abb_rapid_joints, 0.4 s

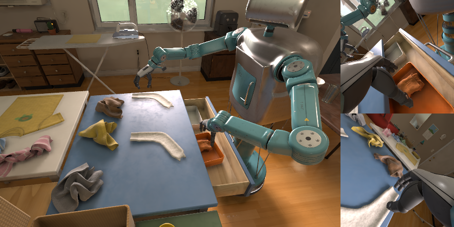R joints 69 32 -51 77 43 -63 24, 682 -221 199, 8 2 -100, 98 17 9, 45, tips 15 17 124, 21 77 125, 4 77 125. L joints 62 64 -77 120 87 -47 -38, 379 184 114, 0 0 -100, -11 99 0, 92, tips 15 7 125, 21 -100 125, 4 -100 125. Torso joints 251. Base. Camera 672 791 785, -12 -77 -63, -99 15 1
T_ROB_R: MoveAbsJ [68.7,32.4,-51.4,76.8,43.0,-63.0,24.4], vmax, fine, tool0;
T_ROB_R: g_MoveTo 44.9;
T_ROB_R: Set_thumb [15.1,16.7,124.3];
T_ROB_R: Set_index [21.0,76.8,125.3];
T_ROB_R: Set_middle [4.2,76.5,125.1];
T_ROB_L: MoveAbsJ [61.8,64.2,-77.4,119.8,86.6,-47.3,-37.7], vmax, fine, tool0;
T_ROB_L: g_MoveTo 92.2;
T_ROB_L: Set_thumb [15.2,6.8,124.6];
T_ROB_L: Set_index [21.4,-100.4,125.2];
T_ROB_L: Set_middle [4.1,-100.4,125.2];
Set_torso [250.8];
Set_base [0.0,0.0,0.0];

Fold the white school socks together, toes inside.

T_ROB_R: g_MoveTo 44.8;
T_ROB_R: Set_thumb [15.0,16.9,124.3];
T_ROB_R: Set_index [20.8,76.8,124.7];
T_ROB_R: Set_middle [4.1,76.4,124.8];
T_ROB_L: MoveAbsJ [63.9,66.5,-75.3,122.5,89.4,-50.1,-37.0], vmax, fine, tool0;
T_ROB_L: g_MoveTo 92.5;
T_ROB_L: Set_thumb [15.2,7.1,125.0];
T_ROB_L: Set_middle [4.1,-100.4,125.1];
